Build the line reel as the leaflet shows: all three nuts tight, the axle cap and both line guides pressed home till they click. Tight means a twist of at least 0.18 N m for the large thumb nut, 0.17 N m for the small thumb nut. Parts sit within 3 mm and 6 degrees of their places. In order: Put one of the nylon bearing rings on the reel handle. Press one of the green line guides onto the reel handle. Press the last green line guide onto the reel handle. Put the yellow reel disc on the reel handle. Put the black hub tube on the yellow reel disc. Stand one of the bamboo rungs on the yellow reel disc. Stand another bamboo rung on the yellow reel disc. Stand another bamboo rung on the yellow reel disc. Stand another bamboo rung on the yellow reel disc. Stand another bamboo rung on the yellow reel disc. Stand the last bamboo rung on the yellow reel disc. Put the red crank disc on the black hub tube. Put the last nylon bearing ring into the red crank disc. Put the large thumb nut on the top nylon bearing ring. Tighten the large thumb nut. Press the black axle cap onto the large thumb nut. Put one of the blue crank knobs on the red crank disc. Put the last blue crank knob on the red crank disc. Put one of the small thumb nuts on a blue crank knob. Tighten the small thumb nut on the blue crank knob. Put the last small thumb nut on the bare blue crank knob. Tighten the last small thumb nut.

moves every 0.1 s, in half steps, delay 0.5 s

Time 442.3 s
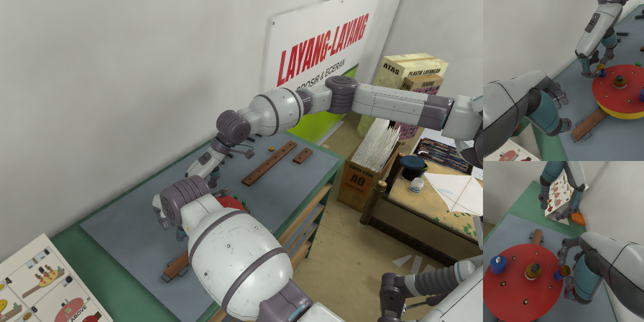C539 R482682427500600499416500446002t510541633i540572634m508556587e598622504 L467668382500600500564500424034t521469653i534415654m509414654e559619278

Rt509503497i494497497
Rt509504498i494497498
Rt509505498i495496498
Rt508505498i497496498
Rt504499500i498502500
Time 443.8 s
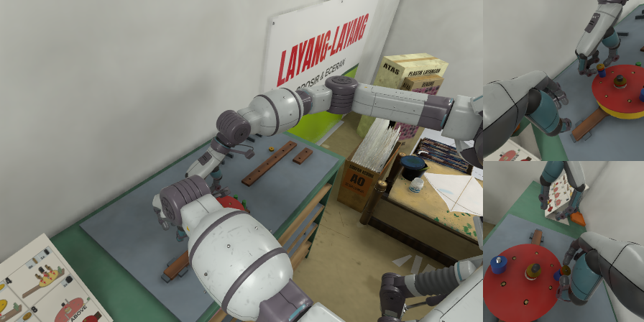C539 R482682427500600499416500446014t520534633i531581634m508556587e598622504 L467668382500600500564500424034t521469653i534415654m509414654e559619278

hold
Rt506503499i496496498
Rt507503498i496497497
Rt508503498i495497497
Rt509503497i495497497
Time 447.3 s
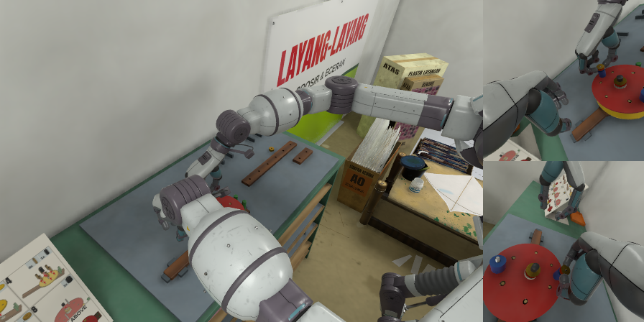C539 R482682427500600499416500446009t523537633i527576634m508556587e598622504 L467668382500600500564499424034t521469653i534415654m509414654e559619278

Rt495506500i504494500
Rt502508500i498493499
Rt506509499i495492498
Rt506506499
Rt506504499i497496498
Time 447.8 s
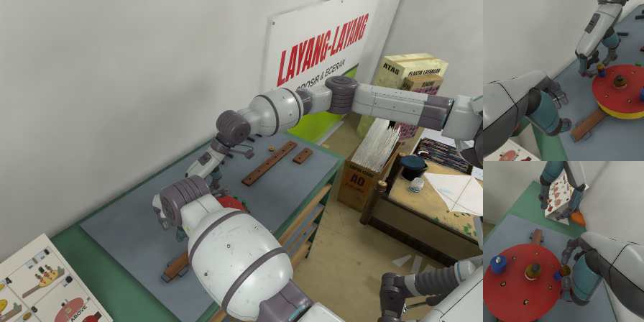C539 R482683427500600499416500446012t514535633i536579634m508556587e598622504 L467668382500600500564500424034t521469653i534415654m509414654e559619278

Ri496497498
Rt507503498i495497498
Rt508502498i494497498
Rt509503497i494497497
Rt509504497i494497497
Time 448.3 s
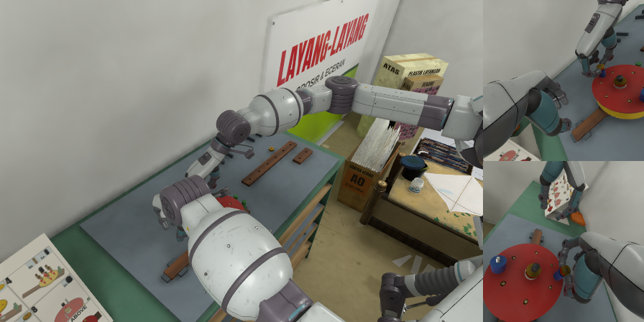C539 R482683427500600499416500446000t511543633i538571634m508556587e598622504 L467668382500600500564500424034t521469653i534415654m509414654e559619278

Rt509505497i495496497
Rt508505498i497496498
Rt504498500i498502500
Rt502498499i499504500
Rt501497499i500505500
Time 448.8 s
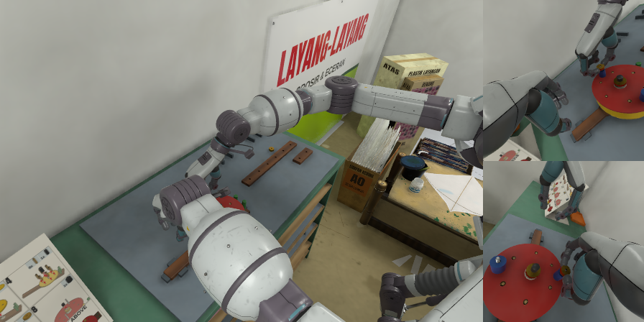C539 R482683427500600499416500446005t516539633i533574635m508556587e598622504 L467668382500600500564499424034t521469653i534415654m509414654e559619278

Rt498498500i503504500
R500500500t492500500i508501500
Rt487502500i512496500
Rt486505500i511494500
Rt492505500i506494500
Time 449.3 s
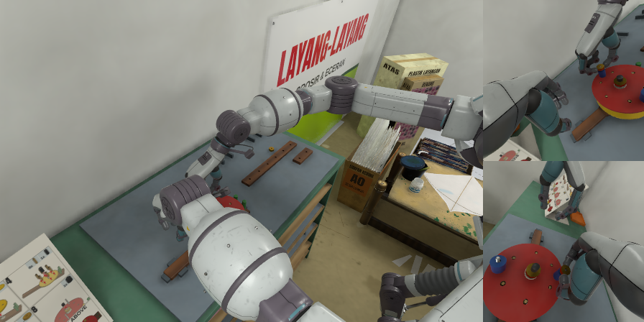C539 R482683427500600499416500446011t523536633i527577634m508556587e598622504 L467668382500600500564499424034t521469653i534415654m509414654e559619278

Rt499507500i500493499
Rt505508499i496492498
Rt506509498i495492497
Rt506505499i497495498
Rt506503499i497496498
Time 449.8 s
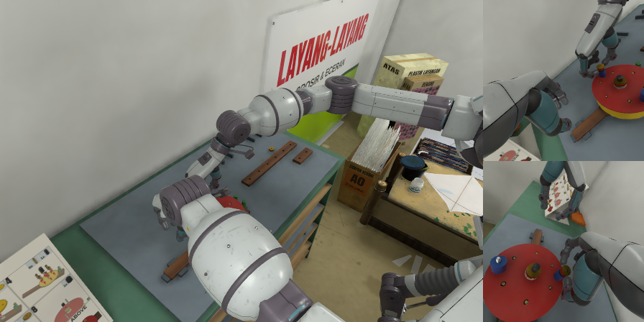C539 R482683427500600499416500446010t511536633i539577634m508556587e598622504 L467668382500600500564500424034t521469653i534415654m509414654e559619278

Rt507503498i496497498
Rt508502498i495498498
Rt509503498i494498498
Rt509503498i494497498
Rt509504498i494497498
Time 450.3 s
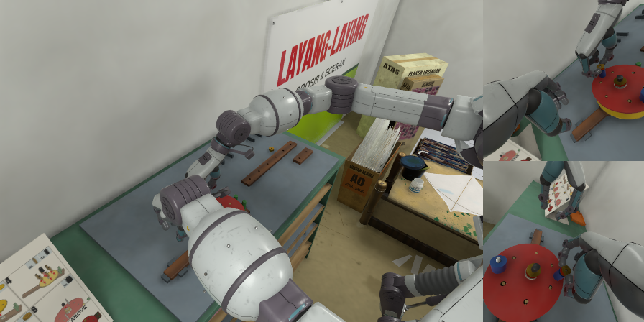C539 R482683427500600499416500446000t512543633i538571634m508556587e598622504 L467668382500600500564500424034t521469653i534415654m509414654e559619278

Rt508505497
Rt507506497
Rt503498500i499503500
Rt501497500i499506500
Ri501505500
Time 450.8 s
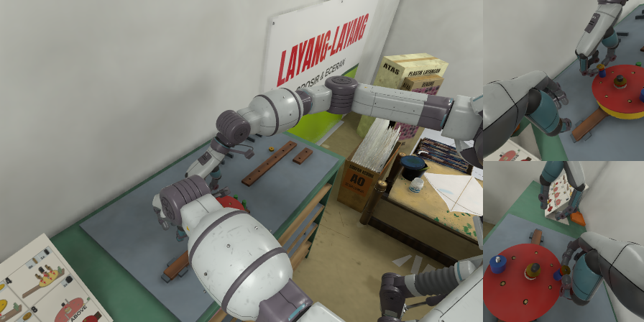C539 R482683427500600499416500446007t518538633i531575635m508556587e598622504 L467668382500600500564499424034t521469653i534415654m509414654e559619278

Rt494499500i505502500
Rt489501500i511498500
Rt486504500i513495500
Rt490505500i509494500
Rt496506499i502493499
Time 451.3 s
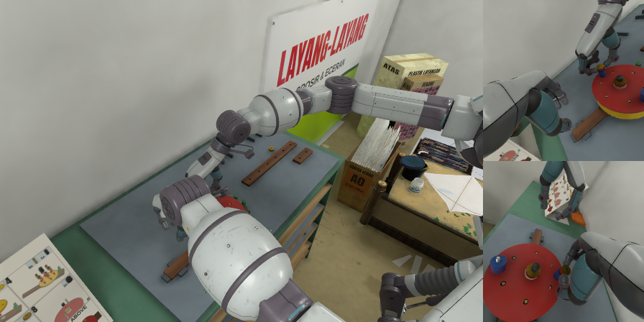C539 R482683427500600499416500446012t524535633i527579634m508556587e598622504 L467668382500600500564499424034t521469653i534415654m509414654e559619278

Rt503508499i497492498
Rt506509498i495491497
Rt506505499i496494498
hold
Rt506503498i495497498
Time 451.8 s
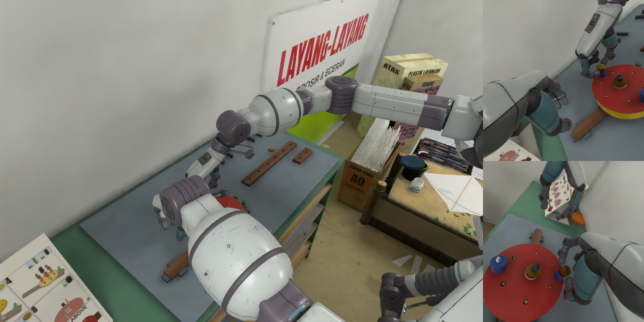C539 R482683427500600499416500446007t509538633i541575635m508556587e598622504 L467668382500600500564500424034t521469653i534415654m509414654e559619278

Rt507503498i495498498
Rt508502498i494498498
Rt509503498i494497498
Rt510504498i495497498
Rt509505498i496496498
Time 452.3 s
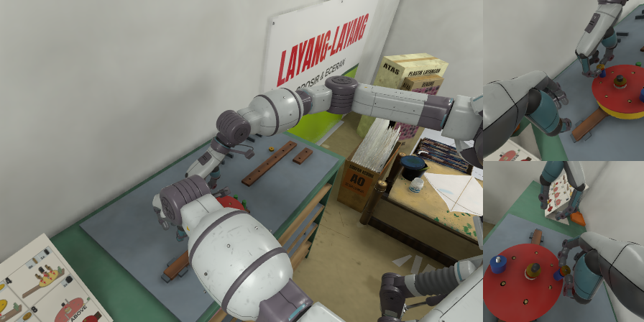C539 R482683427500600499416500446001t512542633i538570634m508556587e598622504 L467668382500600500564500424034t521469653i534415654m509414654e559619278

Ri497496498
Rt503499500i497502500
Rt502498499i499505500
Rt501497499i500505500
Rt498498499i504503499
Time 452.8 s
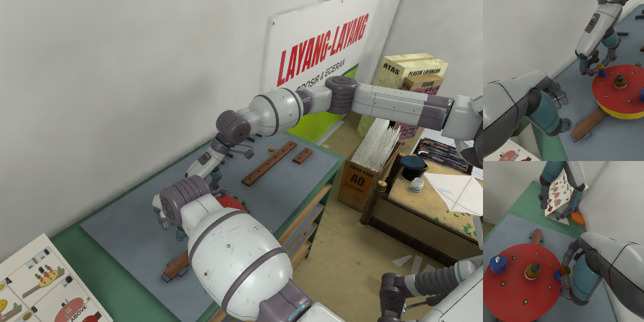C539 R482683427500600499416500446007t520538633i530575635m508556587e598622504 L467668382500600500564499424034t521469653i534415654m509414654e559619278

Rt491500500i509500500
Rt487503500i513496500
Rt487505500i511494500
Rt493505500i505494500
Rt500507500i499493499
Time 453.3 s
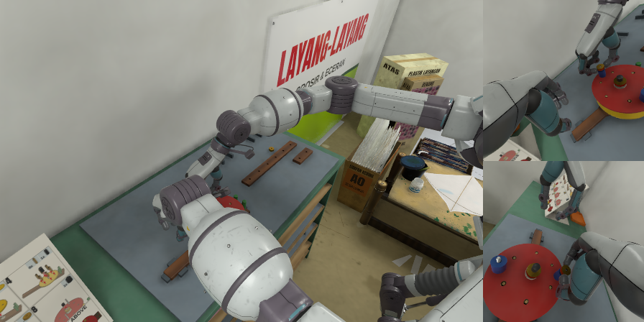C539 R482683427500600499416500446013t523535633i527580635m508556587e598622504 L467668382500600500564500424034t521469653i534415654m509414654e559619278

Rt505509499i495492498
Rt507507499i495493498
Rt506504499
Rt506503499i496496498
Rt507503498i496497497
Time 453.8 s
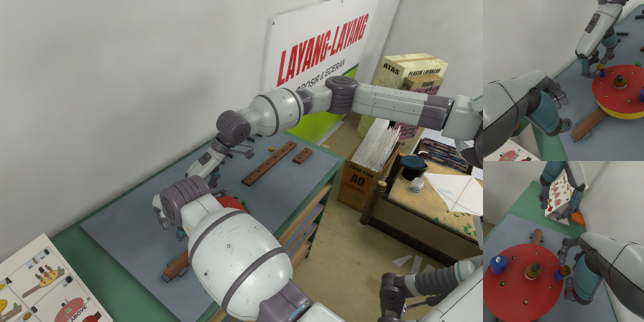C539 R482683427500600499416500446006t508539633i541574634m508556587e598622504 L467668382500600500564500424034t521469653i534415654m509414654e559619278

Rt508503498i495497497
Rt509503497i495498497
Rt509503498i494497498
Rt509504498i495496498
Rt508505498i496496498
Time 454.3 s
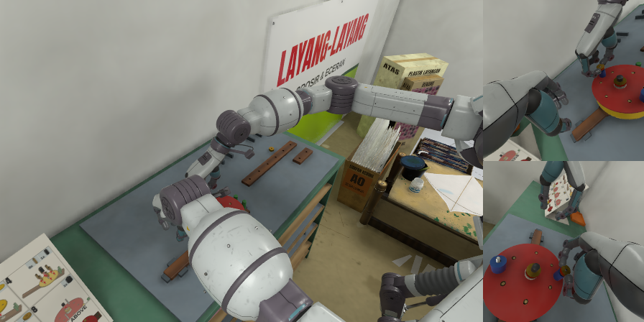C539 R482683427500600499416500446002t513542633i537571634m508556587e598622504 L467668382500600500564500424034t521469653i534415654m509414654e559619278

Rt504499500i497502500
Rt502498499i498504500
Rt502497499i500505500
Rt499498499i502504500
Rt494499500i507501500
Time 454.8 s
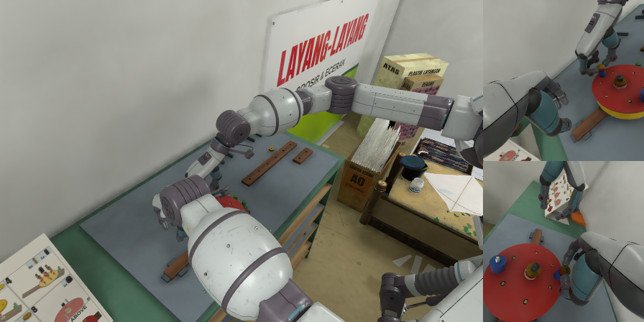C539 R482683427500600499416500446008t521537633i529575634m508556587e598622504 L467668382500600500564499424034t521469653i534415654m509414654e559619278

Rt488502500i511497500
Rt486504500i512494500
Rt490505500i507494500
Rt498507500i502494499
Rt504508499i497492498
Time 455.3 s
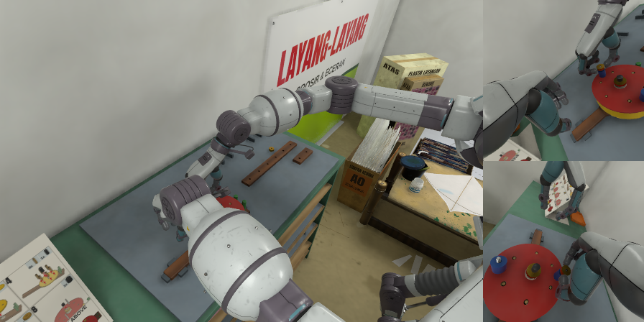C539 R482683427500600499416500446014t523534633i528581634m508556587e598622504 L467668382500600500564500424034t521469653i534415654m509414654e559619278

Rt506509498i495492497
Rt506505499
Ri496496498
Rt507503499i496497498
Rt508502498i495497498
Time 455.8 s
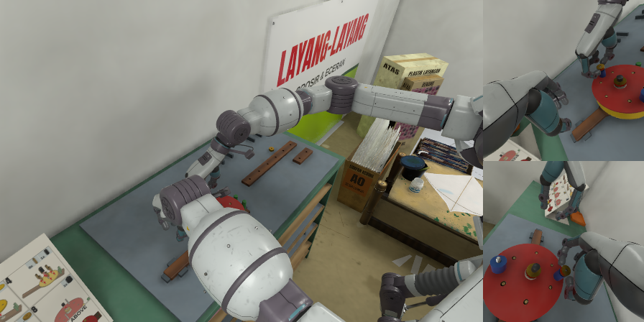C539 R482683427500600499416500446004t509540633i540573634m508556587e598622504 L467668382500600500564500424034t521469653i534415654m509414654e559619278

Rt509502498i495498498
Rt509503498i494497498
Rt509504498i494497498
Rt508505497
Rt507506497i497496497
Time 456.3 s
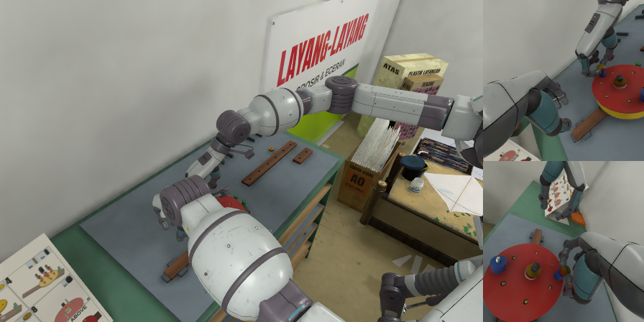C539 R482683427500600499416500446002t513541633i537572634m508556587e598622504 L467668382500600500564500424034t521469653i534415654m509414654e559619278

Rt503499500i498502500
Rt502497500i499505500
Rt501497499i501505500
Rt496498499i505503500
Rt490500500i510499500
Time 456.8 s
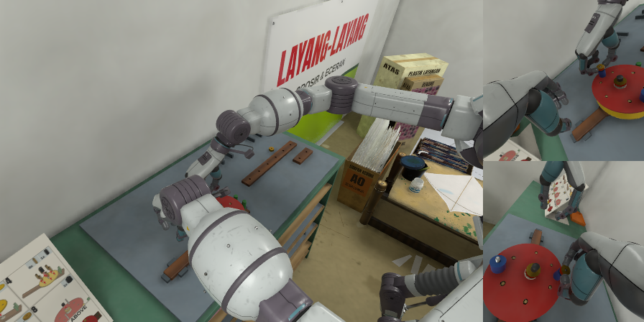C539 R482683427500600499416500446008t522537633i528575634m508556587e598622504 L467668382500600500564499424034t521469653i534415654m509414654e559619278

Rt486503500i513495500
Rt488505500i510494500
Rt494506500i503494500
Rt502508499i498493498
Rt506509499i495491498
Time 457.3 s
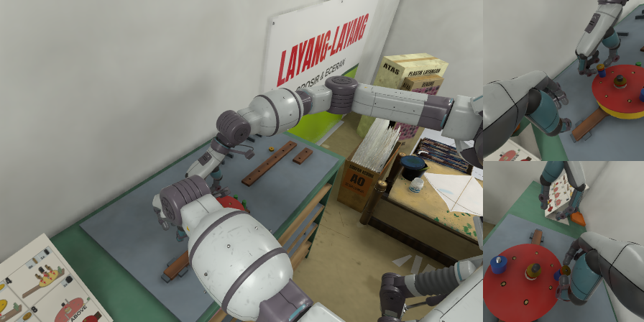C539 R482683427500600499416500446014t522534632i530581634m508556587e598622504 L467668382500600500564500424034t521469653i534415654m509414654e559619278

Rt507506499
Ri496496498
Rt506503499
Rt507503498i495497497
Rt508503498i495498498
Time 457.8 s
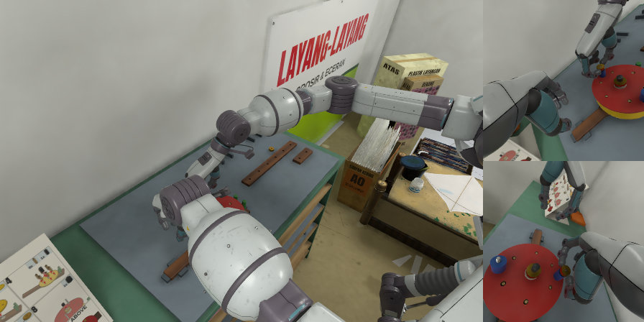C539 R482683427500600499416500446002t510542633i539571634m508556587e598622504 L467668382500600500564500424034t521469653i534415654m509414654e559619278

Rt509503498i494498498
Rt509504498i494497498
Rt509504497i495496497
Rt508505497i496496497
Rt504499500i497502500
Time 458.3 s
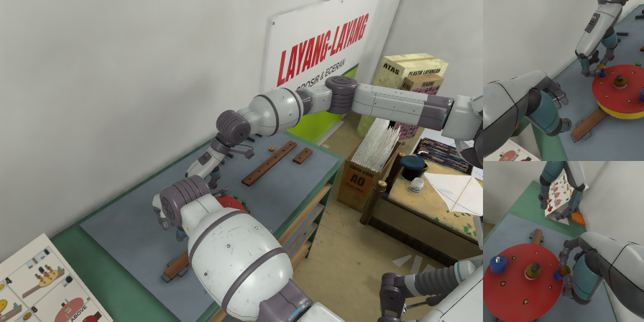C539 R482683427500600499416500446003t514541633i536572634m508556587e598622504 L467668382500600500564499424034t521469653i534415654m509414654e559619278

Rt502498499i499504500
Rt501497499i500505500
Rt498498500i503503500
Rt492499500i508501500
Rt487502500i512497500
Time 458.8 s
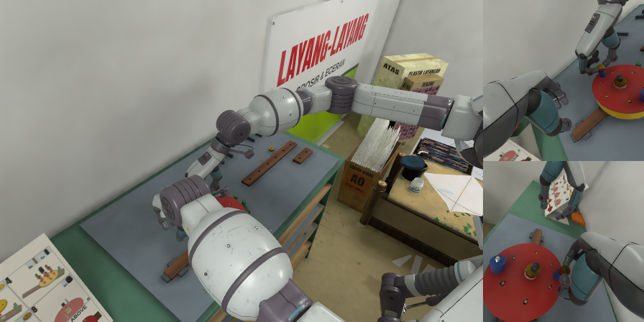C539 R482683427500600499416500446008t523537633i527576634m508556587e598622504 L467668382500600500564499424034t521469653i534415654m509414654e559619278

Rt487504500i512494500
Rt492506500i507494500
Rt499507500i500493499
Rt505509499i496492498
Rt506508498i495492497
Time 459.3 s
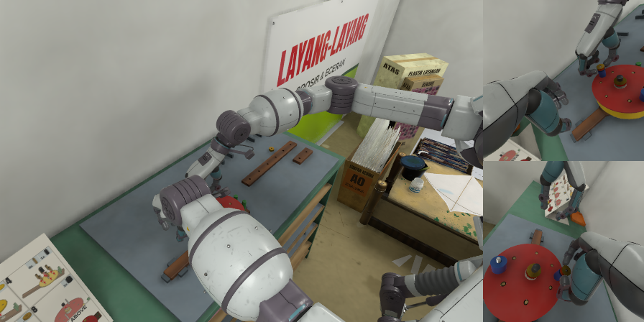C539 R482683427500600499416500446014t519534633i532580634m508556587e598622504 L467668382500600500564500424034t521469653i534415654m509414654e559619278

Rt506505499
Rt506503499i496496498
Rt506503498i495497498
Rt508502498i495498498
Rt509503498i495498498
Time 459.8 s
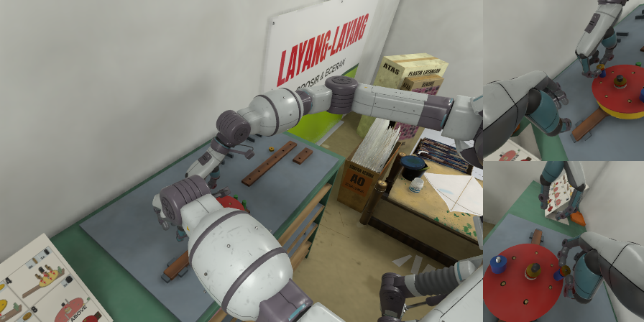C539 R482683427500600499416500446000t511542633i539571634m508556587e598622504 L467668382500600500564500424034t521469653i534415654m509414654e559619278

Rt509503498i494497498
Rt509504498i494497498
Rt508505498i495496498
Rt507506497
Rt503504498i499497498
Rt502500499i500502500
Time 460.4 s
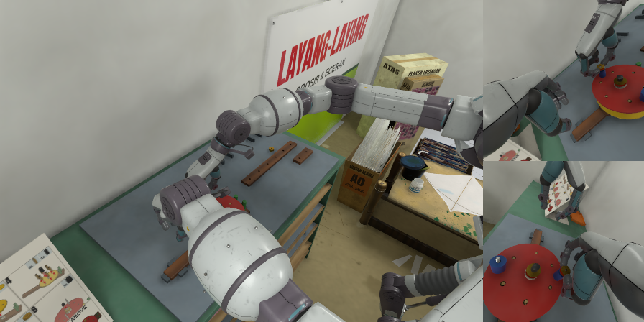C539 R482683427500600499416500446005t516539633i534573634m508556587e598622504 L467668382500600500564499424034t521469653i534415654m509414654e559619278

Rt501497499i500506500
hold
hold
hold
hold
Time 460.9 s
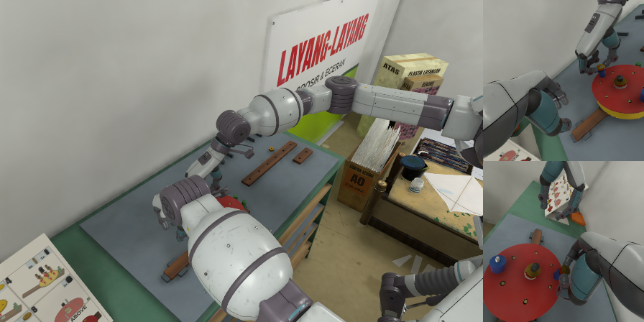C539 R482683427500600499416500446009t523537633i527576634m508556587e598622504 L467668382500600500564499424034t521469653i534415654m509414654e559619278

hold
Ri499501501m500499503
R500502500t500499501i499502501m500499506
hold
Rt500502501i500497500
Rt500505500i500495500
hold
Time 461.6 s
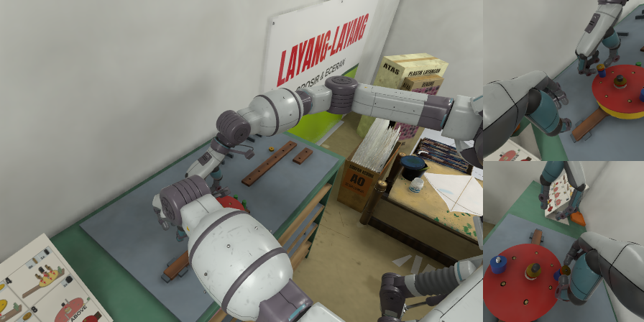C539 R482683427500600499416500446015t524534632i527582634m508556587e598622504 L467668382500600500564500424034t521469653i534415654m509414654e559619278

Rt500499500i501495500
Ri501495500
Ri501495500
Rt500501499i500499499
Rt500504499i500498498m500499497
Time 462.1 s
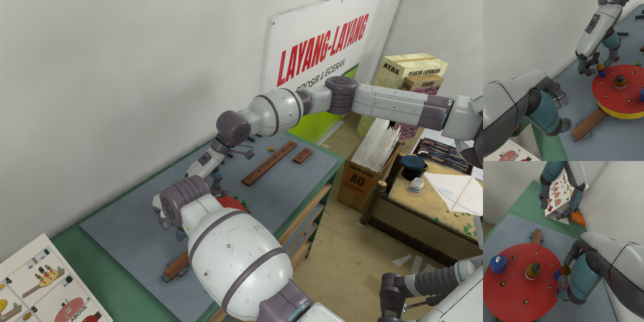C539 R482683427500600499416500446012t524535633i526580635m508555592e598622504 L467668382500600500564500424034t521469653i534415654m509414654e559619278

Rt500506498i500497497m500499496
hold
Rt501505498i501494498m500500496
R500498500m500500496
Rm500500496
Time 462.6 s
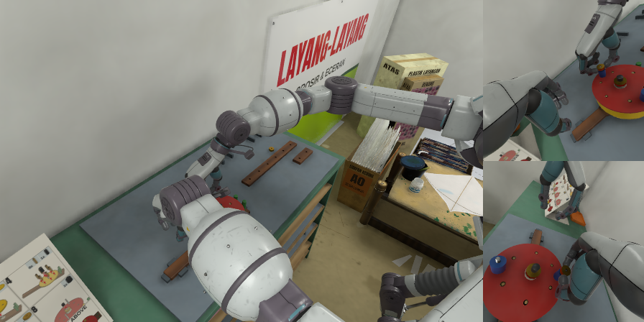C539 R482683427500600499416500446011t524534633i527576636m508555592e598622504 L467668382500600500564499424034t521469653i534415654m509414654e559619278

Rt500505499m500500496
Rm500500496
hold
Rm500501497
hold
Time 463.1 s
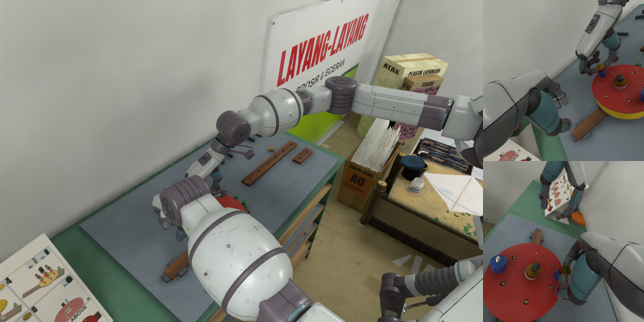C539 R482683427500600499416500446008t524536633i527576635m508554586e598622504 L467668382500600500564499424034t521469653i534415654m509414654e559619278

hold
Rm500501498
hold
hold
Rt501504499i501497499m500499502
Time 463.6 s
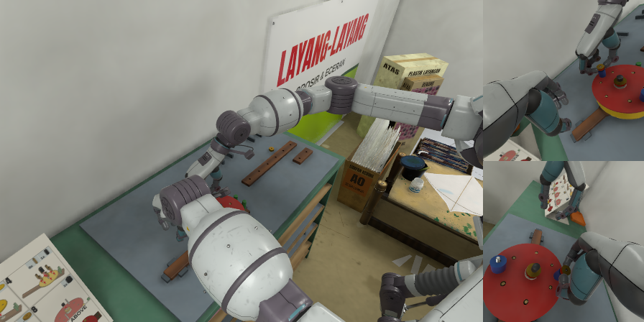C539 R482683427500600499416500446008t524536633i527576635m509555580e598622504 L467668382500600500564500424034t521469653i534415654m509414654e559619278

Rt500498500i500504500m500499504
Rt499497500i501505500m500499504
Rt494498500i505503500m500500504
Rt489501500i511499500
Rt486504500i513495500m500500503
Rt490505500i509494500
Rt496506499i502493499m500500502
Rt503508499i497492498
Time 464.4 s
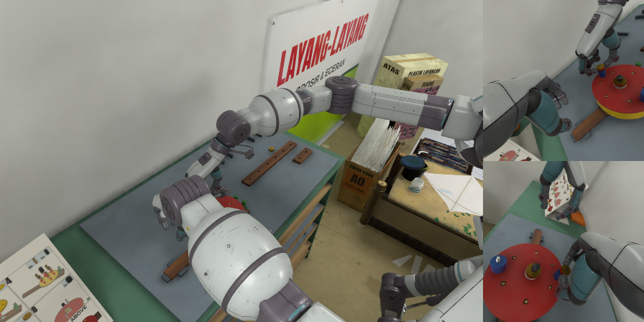C539 R482683427500600499416500446013t524534633i527579635m508555582e598622504 L467668382500600500564500424034t521469653i534415654m509414654e559619278

Rt506509498i495491497
Rt507506499i496494498m500500501
Rt506504499i496495498
Rt506503499i495496498
Rt507503498i494496497
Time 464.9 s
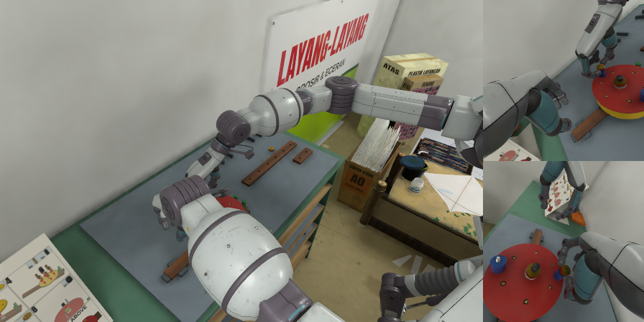C539 R482683427500600499416500446003t509540633i540572635m508555586e598622504 L467668382500600500564500424034t521469653i534415654m509414654e559619278

Rt508503498i494497497
Rt510504498i495497497
Rt510505497i495496497m500500501
Rt509505497i496495497
Rt507506497i497495497
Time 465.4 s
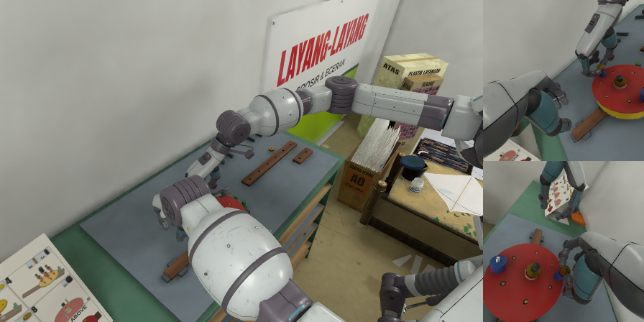C539 R482683427500600499416500446002t513541633i537571635m508555587e598622504 L467668382500600500564500424034t521469653i534415654m509414654e559619278

Rt503499500i498501500
Rt502498500i499504500
Rt501497500i500505500
Rt497498499i503503499
Rt491500500i508500500
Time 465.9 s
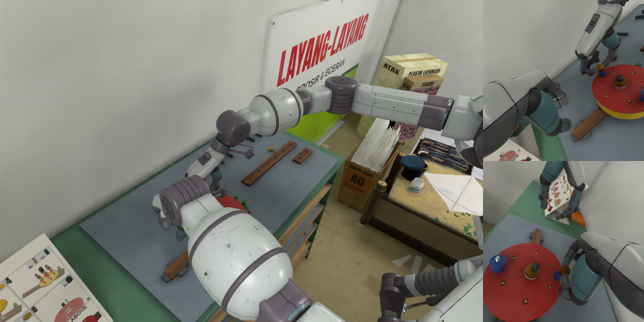C539 R482683427500600499416500446007t522537633i528575635m508555588e598622504 L467668382500600500564499424034t521469653i534415654m509414654e559619278

Rt487503500i512496500
Rt488505500i511494500
Rt494506500i506494500
Rt501507499i500492499
Rt505509499i495491498
